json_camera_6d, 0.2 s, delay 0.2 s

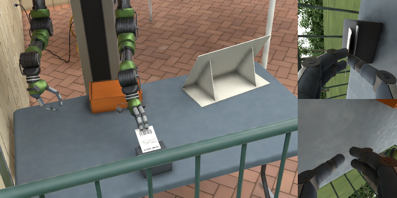R -413 30 1778, 71 68 20, 67 -73 9, 8, tips 0 -13 146, 12 12 147, -12 12 146. L -23 120 1636, 32 75 -57, -5 62 78, 0, tips 0 7 144, 12 -6 147, -12 -6 146. Base. Camera 1876, -5 -82 -57
{"right": {"position": [-0.413, 0.030, 1.778], "rotation": [-0.211, -0.068, 0.975, 0.673, -0.734, 0.094], "gripper": 0.008, "thumb": [0.000, -0.013, 0.146], "index": [0.012, 0.012, 0.147], "middle": [-0.012, 0.012, 0.146]}, "left": {"position": [-0.023, 0.120, 1.636], "rotation": [-0.945, 0.225, -0.238, -0.050, 0.619, 0.783], "gripper": 0.000, "thumb": [0.000, 0.007, 0.144], "index": [0.012, -0.006, 0.147], "middle": [-0.012, -0.006, 0.146]}, "base": [0.000, 0.000, 0.000]}

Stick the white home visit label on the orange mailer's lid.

{"right": {"position": [-0.413, 0.030, 1.778], "rotation": [-0.210, -0.068, 0.975, 0.673, -0.734, 0.094], "gripper": 0.008, "thumb": [0.000, -0.013, 0.145], "index": [0.012, 0.012, 0.147], "middle": [-0.012, 0.012, 0.146]}, "left": {"position": [-0.031, 0.092, 1.645], "rotation": [-0.945, 0.225, -0.238, -0.049, 0.622, 0.782], "gripper": 0.000, "thumb": [0.000, 0.000, 0.142], "index": [0.012, 0.001, 0.144], "middle": [-0.012, -0.001, 0.143]}, "base": [0.000, 0.000, 0.000]}
